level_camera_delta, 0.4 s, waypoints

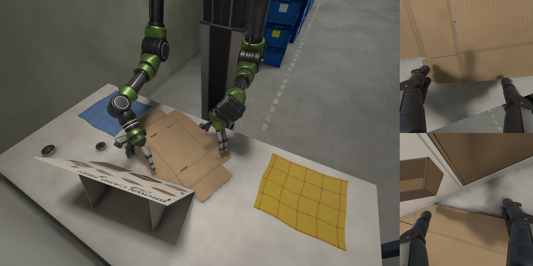R -259 653 421, -1 95 -31, -80 18 57, 126, tips 0 -75 145, 12 73 147, -12 74 147. L 57 647 523, -5 100 -7, -46 4 89, 126, tips 0 75 146, 12 -74 147, -12 -74 147. Base. Camera 693, -1 76 66, 100 2 0

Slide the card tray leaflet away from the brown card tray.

R516500513500505500500t500500500i500500500m500500500 L500500500t500499500i500500500m500501500
